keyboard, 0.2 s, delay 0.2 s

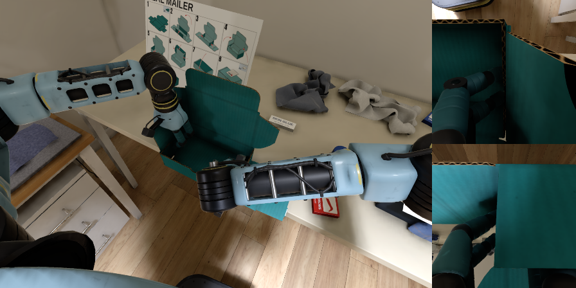R 70 494 291, 31 75 58, -89 0 47, 0, tips 19 -4 130, 19 7 130, -19 0 128, -19 -12 129. L -111 483 386, 6 100 -4, -87 7 49, 0, tips 18 12 126, 19 -4 125, -19 -4 125, -19 12 127. Base. Head 20 52. Camera 1304, 0 79 61, 100 0 0

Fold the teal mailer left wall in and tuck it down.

L> d1 f6 thumb 0 11 6 index 0 -14 11 middle 0 -14 10 ring 0 14 10
